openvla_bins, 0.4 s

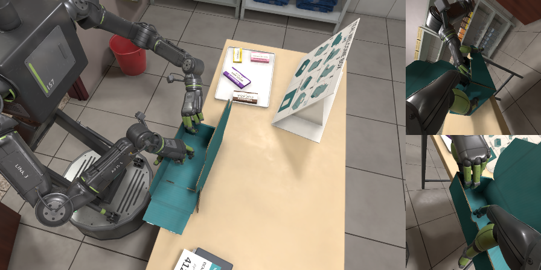R -104 85 1069, -7 59 80, 94 -23 25, 96, tips 15 -17 120, 24 106 124, 6 106 125, -10 40 66, -21 39 60. L -26 -29 1122, 30 80 52, 35 -60 72, 9, tips 14 -38 122, 23 -62 125, 7 -62 124, -10 -42 59, -22 -40 54. Base. Camera 1759, 0 -55 -83

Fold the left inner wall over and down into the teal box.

128 128 128 128 128 128 255 128 128 128 128 128 128 128 128 128 128 128 128 128 128 128 129 126 128 85 113 138 0 129 123 126 128 131 127 128 131 127 128 128 128 127 127 127 128 128 128
